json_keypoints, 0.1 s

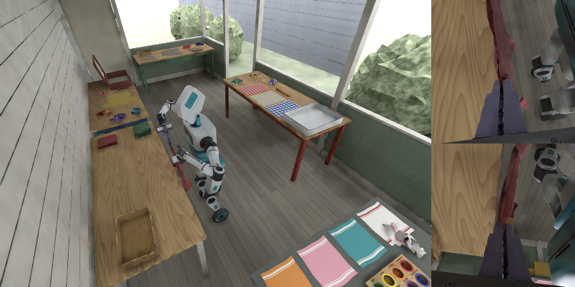R 300 -131 296, -1 57 -82, -100 -1 0, 3. L 296 149 295, 0 -57 -82, -100 -1 0, 3. Base. Camera 518 1421 1506, -31 -71 -64, -90 44 -5
{"right": {"points": [300.7, -200.0, 394.1, 311.2, -131.1, 295.8, 288.0, -131.3, 295.8]}, "left": {"points": [295.9, 217.9, 392.9, 284.9, 148.9, 294.8, 307.5, 149.0, 294.7]}, "base": [0.0, 0.0, 0.000]}

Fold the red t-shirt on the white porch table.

{"right": {"points": [327.4, -198.5, 369.7, 339.2, -131.3, 270.1, 313.6, -131.6, 270.2]}, "left": {"points": [322.6, 216.1, 369.9, 313.1, 149.1, 270.3, 333.1, 149.3, 270.3]}, "base": [-0.1, 0.0, 0.000]}
